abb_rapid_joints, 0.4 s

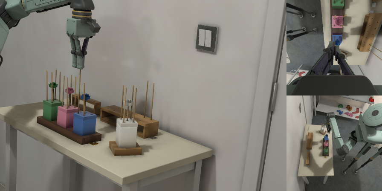R joints -56 115 55 116 51 106 16, 550 -68 262, 0 0 -100, 100 2 0, 2. Torso joints 617. Base. Camera -317 -1263 520, 68 69 -23, 72 -68 8
MoveAbsJ [-56.3,114.8,55.1,116.0,51.0,106.4,15.6], vmax, fine, tool0;
g_MoveTo 2.5;
Set_torso [616.8];
Set_base [0.0,0.0,0.0];

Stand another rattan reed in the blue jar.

MoveAbsJ [-58.1,109.6,59.8,124.1,56.4,100.8,14.2], vmax, fine, tool0;
g_MoveTo 0.0;
Set_base [-0.2,0.1,0.0];
